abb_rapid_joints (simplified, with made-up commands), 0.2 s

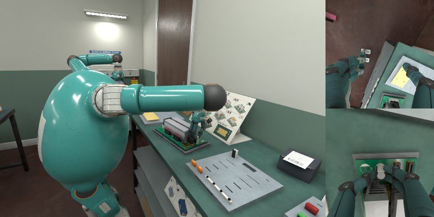R joints 92 66 -82 101 -85 80 52, 475 -230 60, -4 -1 -100, -100 -2 4, 15, tips 0 -16 145, 12 16 147, -12 17 147. L joints 109 123 -81 132 -66 94 42, 266 403 220, -1 0 -100, 99 15 -1, 105, tips 0 62 145, 12 -61 147, -12 -61 147. Torso joints 465. Base. Camera -145 -787 482, 54 78 -31, 83 -56 2
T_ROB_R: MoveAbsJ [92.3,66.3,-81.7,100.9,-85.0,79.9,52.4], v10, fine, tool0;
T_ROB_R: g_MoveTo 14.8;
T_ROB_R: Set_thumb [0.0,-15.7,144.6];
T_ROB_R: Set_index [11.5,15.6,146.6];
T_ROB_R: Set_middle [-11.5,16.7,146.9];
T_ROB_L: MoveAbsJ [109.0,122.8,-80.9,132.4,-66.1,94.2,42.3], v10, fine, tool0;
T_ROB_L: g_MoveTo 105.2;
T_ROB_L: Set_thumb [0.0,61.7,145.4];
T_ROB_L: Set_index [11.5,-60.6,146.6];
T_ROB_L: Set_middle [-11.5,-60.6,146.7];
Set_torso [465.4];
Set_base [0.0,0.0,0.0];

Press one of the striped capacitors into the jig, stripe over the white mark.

T_ROB_R: MoveAbsJ [92.2,66.2,-81.9,100.8,-85.2,79.7,52.4], v20, fine, tool0;
T_ROB_R: g_MoveTo 17.4;
T_ROB_R: Set_thumb [0.0,-18.3,144.5];
T_ROB_R: Set_index [11.5,17.1,146.5];
T_ROB_R: Set_middle [-11.5,18.7,146.9];
T_ROB_L: MoveAbsJ [109.0,122.7,-80.8,132.3,-66.0,94.3,42.3], v10, fine, tool0;
T_ROB_L: g_MoveTo 105.8;
T_ROB_L: Set_thumb [0.0,61.2,145.0];
T_ROB_L: Set_index [11.5,-61.0,146.5];
T_ROB_L: Set_middle [-11.5,-61.0,146.7];
Set_base [0.0,0.1,0.0];
